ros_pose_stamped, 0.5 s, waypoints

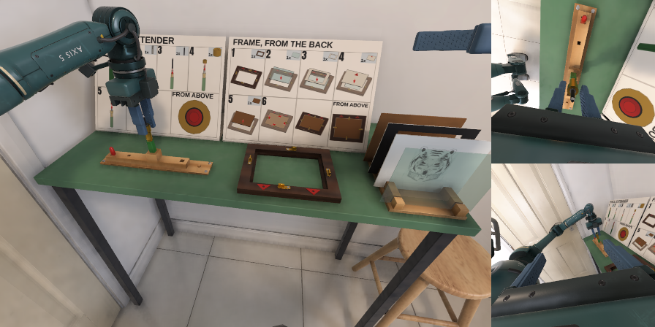R 402 -157 342, 10 99 -7, 98 -11 -18, 110. L 576 317 116, -1 -1 -100, 100 -6 -1, 28. Base. Camera 115 12 387, 78 11 -61, 14 -99 0
right_pose: {position: {x: 0.4024, y: -0.1574, z: 0.3421}, orientation: {x: -0.586, y: -0.438, z: -0.462, w: 0.501}}
right_gripper: {position: 0.1100}
left_pose: {position: {x: 0.5762, y: 0.3175, z: 0.1157}, orientation: {x: 0.727, y: 0.686, z: -0.004, w: 0.000}}
left_gripper: {position: 0.0275}
base: {forward: 0.0000, left: 0.0000, turn_left: 0.000}

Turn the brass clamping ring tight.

right_pose: {position: {x: 0.4023, y: -0.1574, z: 0.3423}, orientation: {x: -0.586, y: -0.438, z: -0.462, w: 0.501}}
left_pose: {position: {x: 0.5762, y: 0.3175, z: 0.1163}, orientation: {x: 0.314, y: 0.950, z: -0.005, w: -0.001}}
